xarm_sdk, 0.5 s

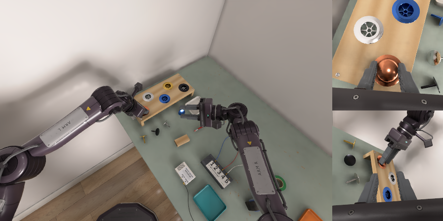R 587 -326 973, 24 91 -34, 49 19 85, 33. L 660 -146 876, 37 -33 -87, -67 -74 0, 36. Camera 259 -226 1544, 51 -4 -86, -2 -100 4
right.set_servo_cartesian([587.2, -326.4, 972.8, 111.9, -23.4, 156.0])
right.set_gripper_position(254)
left.set_servo_cartesian([660.3, -145.7, 876.4, -179.7, -30.0, -42.6])
left.set_gripper_position(282)

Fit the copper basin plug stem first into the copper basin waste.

right.set_servo_cartesian([587.1, -326.3, 972.9, 111.9, -23.4, 156.0])
left.set_servo_cartesian([659.7, -145.0, 875.6, -179.7, -29.9, -42.6])
left.set_gripper_position(375)
